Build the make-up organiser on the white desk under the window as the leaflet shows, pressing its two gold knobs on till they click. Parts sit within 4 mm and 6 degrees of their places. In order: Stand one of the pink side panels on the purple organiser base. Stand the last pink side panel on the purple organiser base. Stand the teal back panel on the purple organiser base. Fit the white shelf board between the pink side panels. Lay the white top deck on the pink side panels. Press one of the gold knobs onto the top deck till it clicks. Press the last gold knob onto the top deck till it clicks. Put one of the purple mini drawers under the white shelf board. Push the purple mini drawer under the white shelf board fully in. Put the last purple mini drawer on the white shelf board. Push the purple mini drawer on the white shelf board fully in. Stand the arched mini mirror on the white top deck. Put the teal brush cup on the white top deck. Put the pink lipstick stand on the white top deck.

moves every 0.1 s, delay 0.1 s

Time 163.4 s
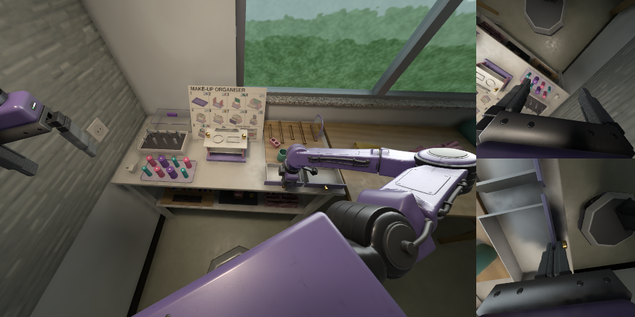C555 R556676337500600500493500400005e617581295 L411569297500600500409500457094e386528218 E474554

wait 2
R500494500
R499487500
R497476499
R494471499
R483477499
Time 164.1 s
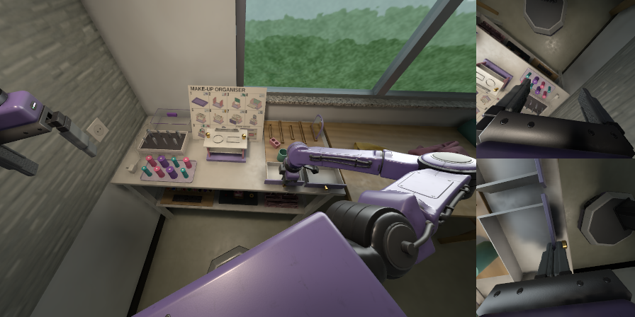C555 R556672337500600500493500400005e618582292 L411569297500600500409500457094e386528218 E474554

R470489499
R455501500
R444507500
R437508500
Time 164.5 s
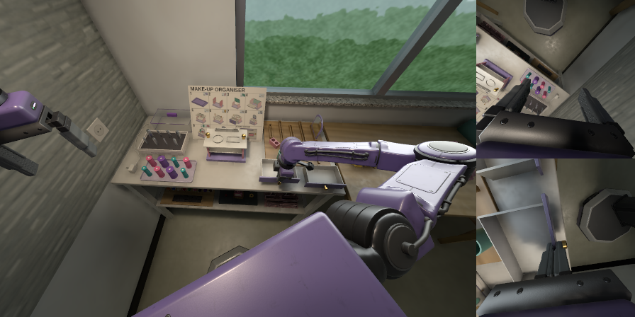C555 R546667337500600500493500400005e613576302 L411569297500600500409500457094e386528218 E474554

R434507499e433476555
R434504499
R434502499
R434500501
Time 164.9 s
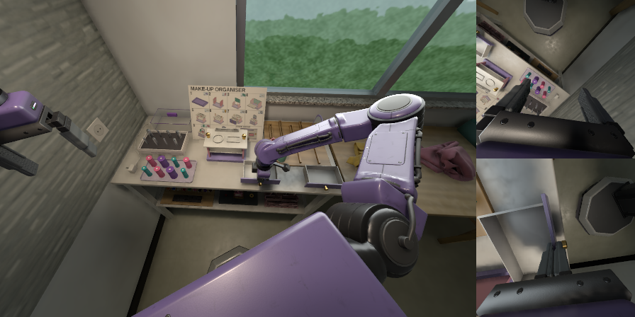C555 R524669337501600500493500400005e590565324 L411570297500600500409500457094e386528218 E474554

R433500502e438499520
R434500502e441503514
R436500502e445508510
R446499507e454506505
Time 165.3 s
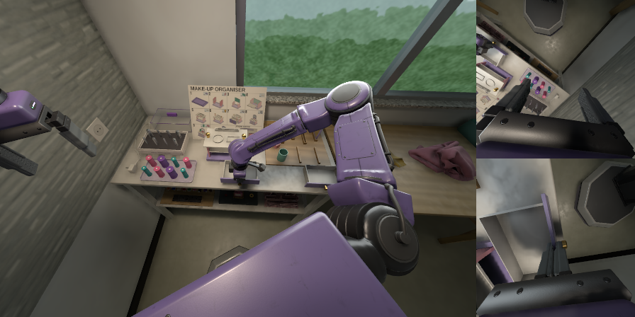C555 R500669337501600500493500400005e566563332 L411569297500600500409500457094e386528218 E474554

R459499512e466508503
R476500516e482507501
R490499515e492503500
R498500511e499502500
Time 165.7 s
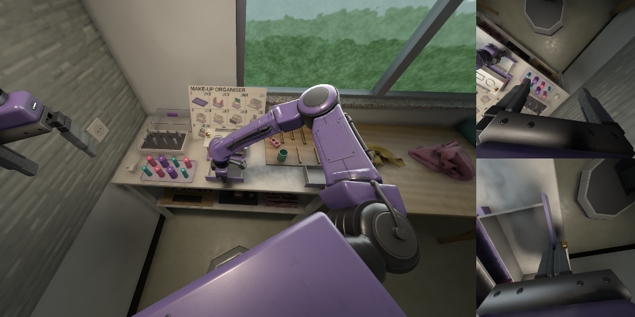C555 R484670341500600500493500400005e552567334 L411570297500600500409500457094e386528218 E474554

R500499506
hold
R500500501
hold
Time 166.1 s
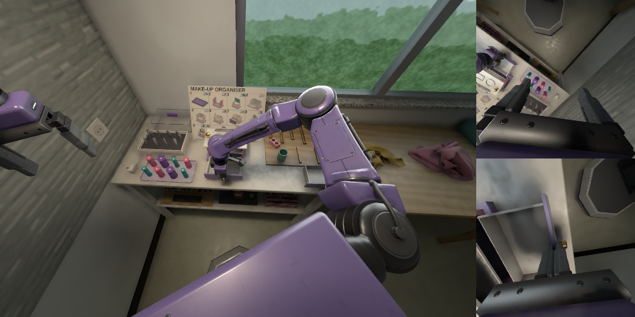C555 R483670344500600500493500400005e551567334 L411570297500600500409500458094e386528218 E474554

hold
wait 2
R500500502
R500500504
R499500506501500500500
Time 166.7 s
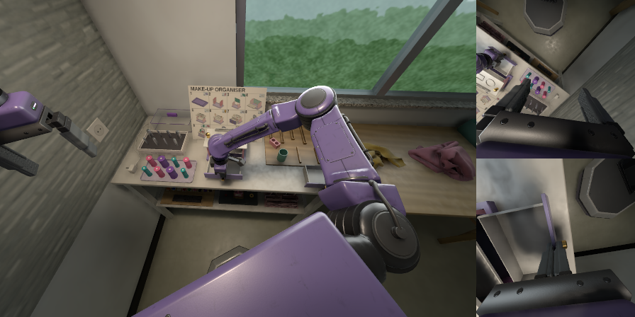C555 R483670345500600500493500400005e551567334 L411570297500600500409500457094e386528218 E474554

R499500506
R500500506
R501500507
R501500507
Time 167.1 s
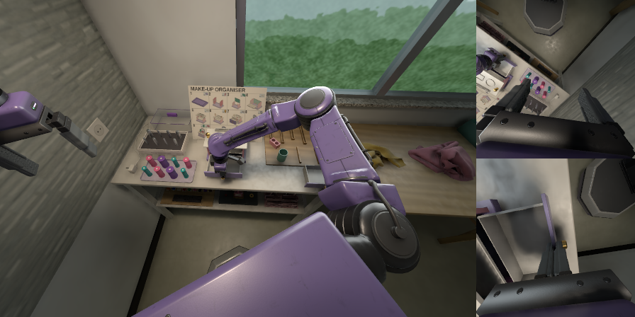C555 R483670347500600501493501400005e551568334 L411570297500600500409500457094e386528218 E474554

R500500507
R500501506
R500500506
R501500506
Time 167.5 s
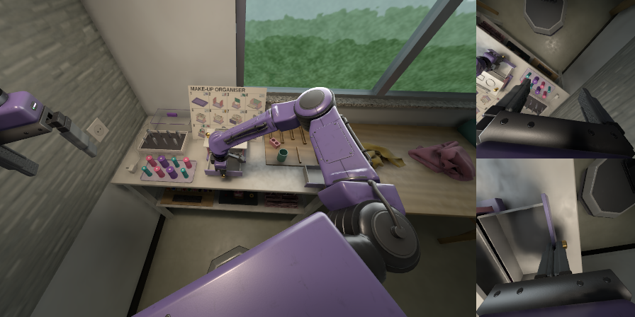C555 R483670349500600501493501400005e551568334 L411570297500600500409500457094e386528218 E474554

R501499506
R501500506
R500500507
R500500507
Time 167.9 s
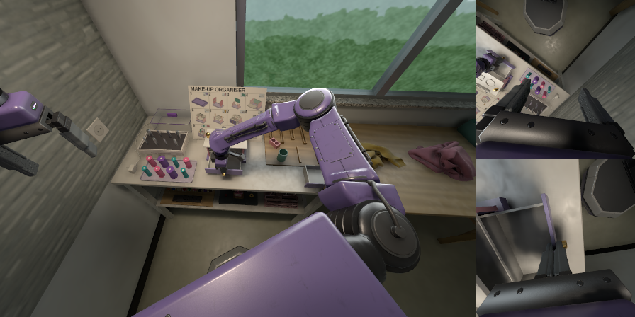C555 R483670352500600501493501400005e551569334 L411570297500600500409500457094e386528218 E474554

R500499506
hold
hold
hold
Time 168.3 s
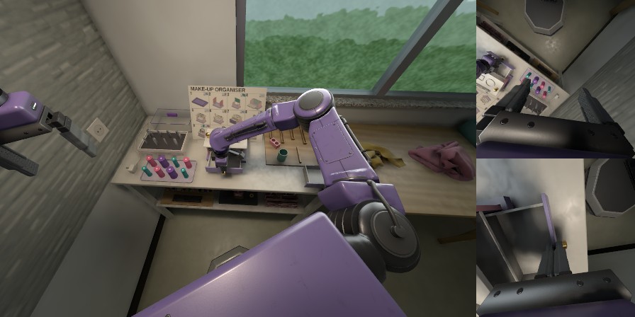C555 R483670354500600501493501400005e551569334 L411570297500600500409500457094e386528218 E474554

R500500505
R501500510
R501500517
R501500522
R501500525e500509500
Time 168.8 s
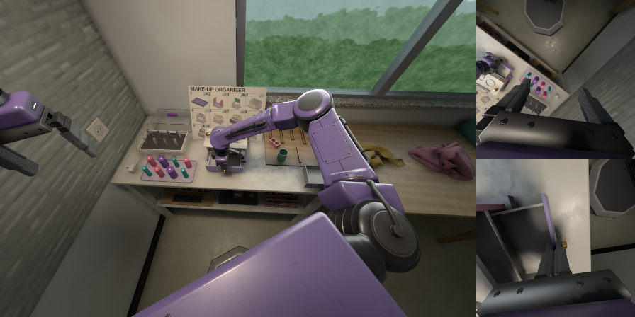C555 R483671357500600501493500400005e551570334 L411570297500600500409500458094e386528218 E474554

R502500525
R502500521
R502499516
R501500509
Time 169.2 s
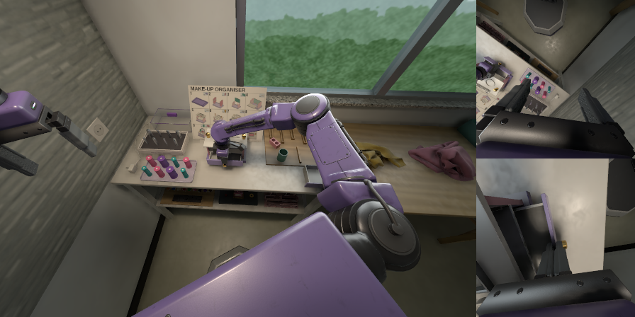C555 R484670365500600500493500400005e550573334 L411569297500600500409500457094e386528218 E474554

hold
hold
hold
R500499500500500500510
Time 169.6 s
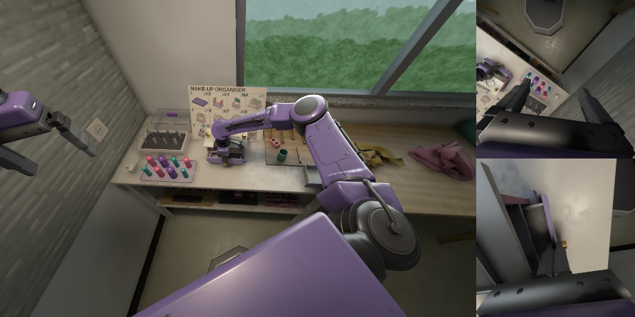C555 R484671368500600501493501400005e549574334 L411569297500600500409500457094e386528218 E474554

R500498500500500500509
R500494500
R500490499
R500488494503500500500
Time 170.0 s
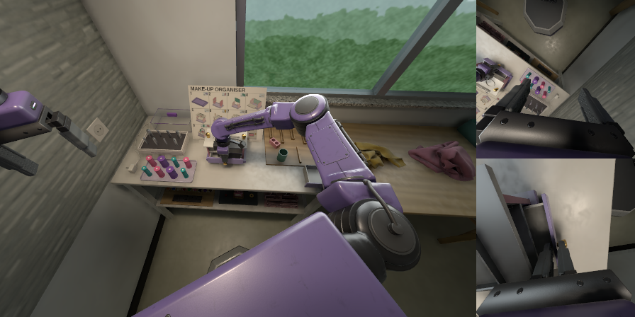C555 R484669368500600501493501400014e549573334 L411569297500600500409500458094e386528218 E474554

R500489488507500500500
R499492480513500499500
R498497475517500499500e498477497
R498505475516500499500e492486498
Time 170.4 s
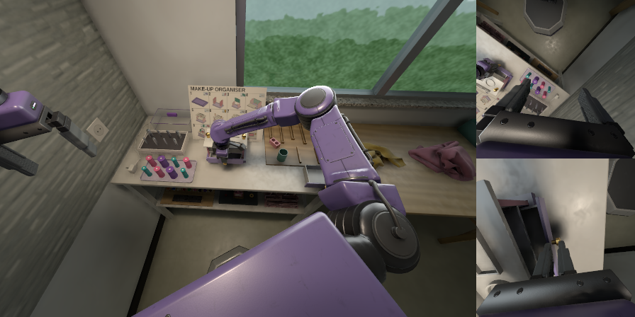C555 R484666363501599512493512401014e551567334 L411569297500600500409500457094e386528218 E474554

R498513480512500499500
R499524489507500499500
R500531497
R500527505
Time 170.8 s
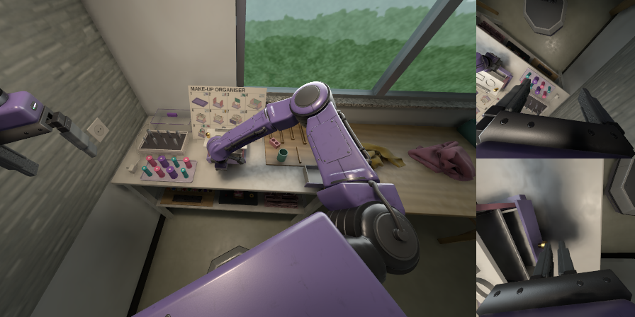C555 R483672357502597526493526404014e547564334 L411570297500600500409500458094e386528218 E474554

R501517511
R501507516
R502502520e503508501
R501500519e504508501
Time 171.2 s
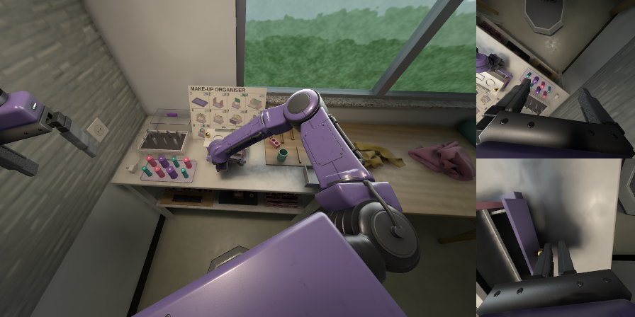C555 R484678361502597526493526404014e544569334 L411570297500600500409500458094e386528218 E474554

R501500517
R501500510
hold
hold
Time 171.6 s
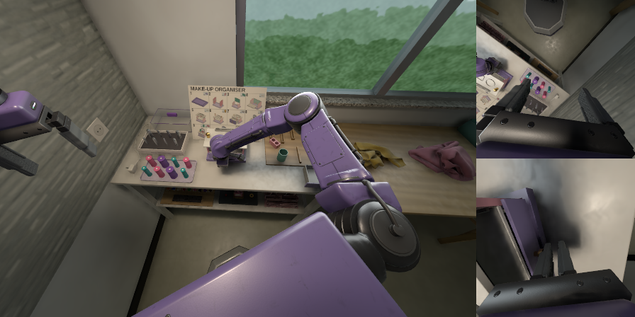C555 R484678366502597526493526404014e545571334 L411569297500600500409500457094e386528218 E474554

R500496497
R501491492
R507484485
R517481481499500500508
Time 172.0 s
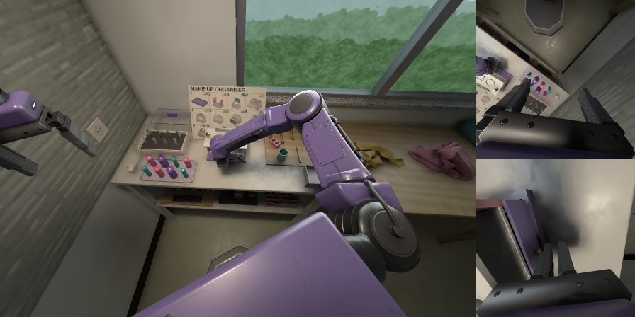C555 R484676364502597526493526404014e546570334 L411569297500600500409500457094e386528218 E474554

R534483481498500500500
R550488483496500500500e550485497
R563492485496500500500e562490493
R570494485495500500500e569493487
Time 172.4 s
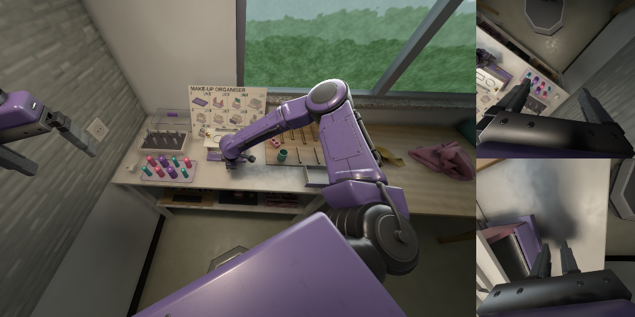C555 R497670358501597523493523403022e557563334 L411570297500600500409500457094e386528218 E474554

R573495484495500500500e572496480
R573494484495500500500e575500472
R573494484495500500500e576507463
R572494484495500500500e577516452
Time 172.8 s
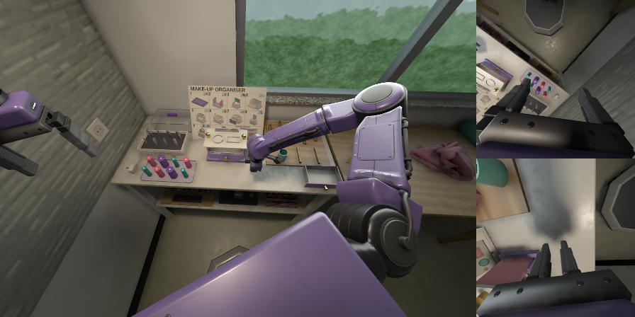C555 R523668352500598518493518402022e583561326 L411570297500600500409500457094e386528218 E474554

R566495486496500499500e571526446
R558495487496500499500
R551496487496500499500
R553497486496500500500e542571420
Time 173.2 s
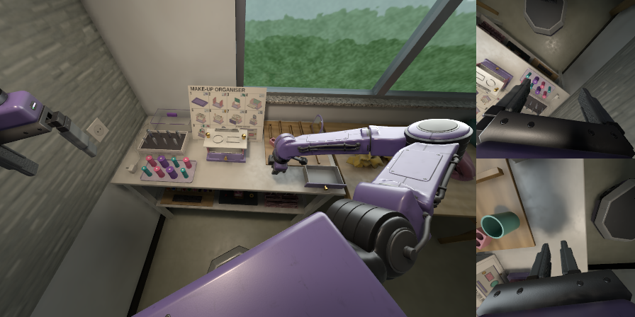C555 R546665347500599513493513401022e609570307 L411569297500600500409500458094e386528218 E474554

R558497486496500500500e528565417
R569496485496500499500e516547419
R573494485496500498500e507532427
R575494484495500498500e502521436
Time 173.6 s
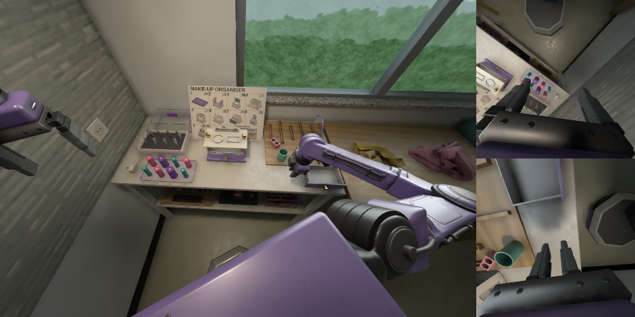C555 R567663342499600509493509401022e621593277 L411569297500600500409500457094e386528218 E474554

R575494484495500499500e498513447
R570495485495500499500e497507458
R564496486496500499500e497503468
R551502488496500499500e497502479
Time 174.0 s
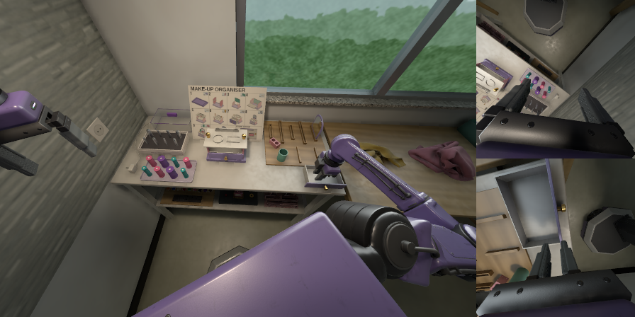C555 R595661336499600503494503400022e620600254 L411569297500600500409500457094e386528218 E474554

R538509491e497503487
R522514495e497504494
R510514498e498504498
R503510500e499503500
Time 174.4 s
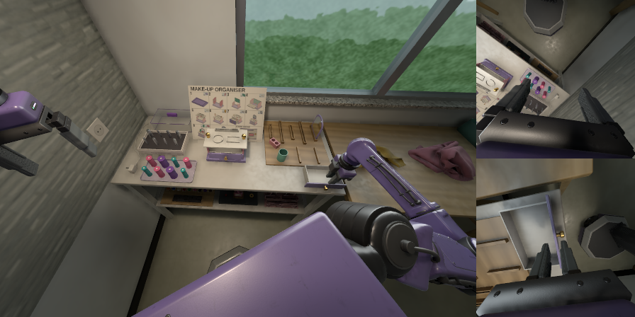C555 R605664333499600501494501400022e619601250 L411570297500600500409500458094e386528218 E474554

R501506500
hold
hold
hold
R500505500
